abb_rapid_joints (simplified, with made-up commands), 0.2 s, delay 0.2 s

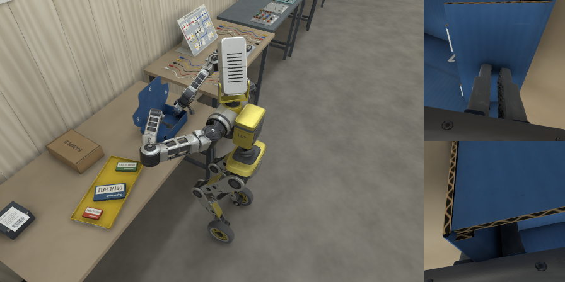R joints 98 29 -112 115 -120 68 -87, 454 -74 24, 45 4 -89, -5 100 2, 13. L joints 108 63 -107 126 -97 56 -116, 434 166 113, 40 -34 -85, 10 94 -32, 10. Torso joints 320. Base. Camera -373 1042 1199, 31 -62 -72, -88 -47 3
T_ROB_R: MoveAbsJ [98.4,29.0,-112.2,115.3,-119.7,68.4,-87.5], v10, fine, tool0;
T_ROB_R: g_MoveTo 13.2;
T_ROB_L: MoveAbsJ [108.3,62.8,-107.2,125.8,-97.1,55.6,-115.8], v10, fine, tool0;
T_ROB_L: g_MoveTo 9.7;
Set_torso [319.6];
Set_base [0.0,0.0,0.0];

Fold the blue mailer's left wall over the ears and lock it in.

T_ROB_R: MoveAbsJ [97.3,28.5,-113.4,115.0,-122.5,68.3,-85.7], v30, fine, tool0;
T_ROB_R: g_MoveTo 13.1;
T_ROB_L: MoveAbsJ [107.2,64.8,-108.0,125.0,-97.9,54.8,-118.7], v50, fine, tool0;
T_ROB_L: g_MoveTo 50.9;
Set_base [-0.1,0.1,0.0];
